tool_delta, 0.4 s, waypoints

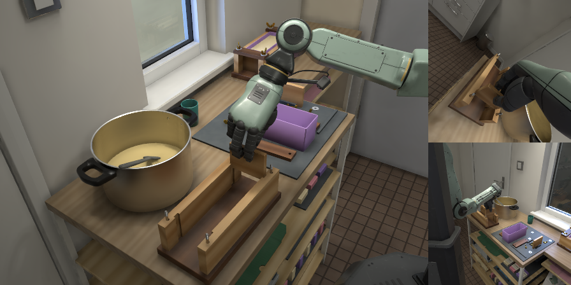R 54 549 698, -18 98 9, -59 -3 -81, 6, tips 18 42 149, 31 67 150, 8 68 150, -14 52 68. Base. Camera 703, -3 60 80, 100 4 0

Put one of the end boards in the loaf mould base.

R508500539500500500494t505529488i497484493m499485493r500500500 B500500500
